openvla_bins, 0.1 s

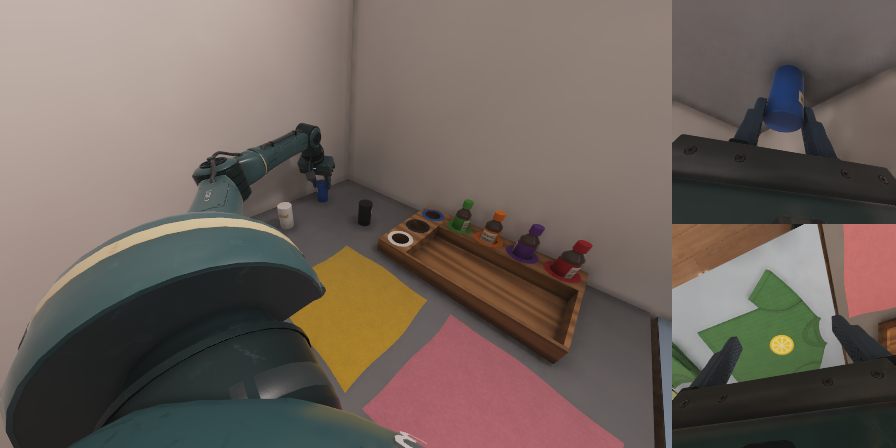R 390 217 -26, 0 81 58, -56 -48 68, 110. L -51 -144 817, 14 52 84, -95 -17 26, 42. Base. Camera 423, 0 -81 -58

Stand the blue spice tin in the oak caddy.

128 128 128 128 128 128 255 128 127 128 128 128 128 87 128 128 128
